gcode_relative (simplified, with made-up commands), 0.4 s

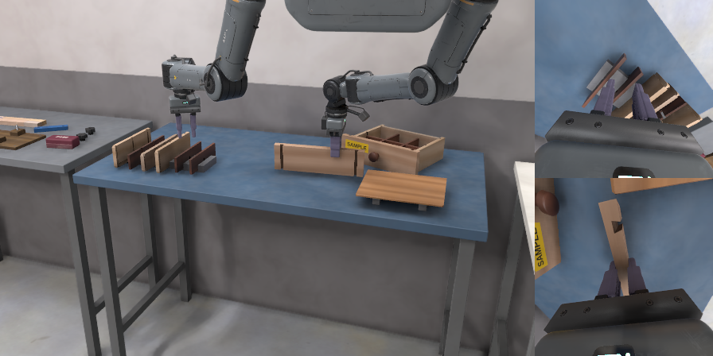R 445 70 89, 9 -1 -100, -99 9 -9, 18. L 416 553 136, 0 0 -100, -37 93 0, 33. Base. Camera -1215 -4 654, 91 16 -37, 17 -98 -1

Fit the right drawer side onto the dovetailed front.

T1 G91 G1 X-0.6 Y-1.1 Z-4.0 A0.3 B1.7 C-1.6 S0.0
T2 G91 G1 X-1.8 Y14.7 Z-2.2 A-0.1 B0.0 C-4.7 S33.1
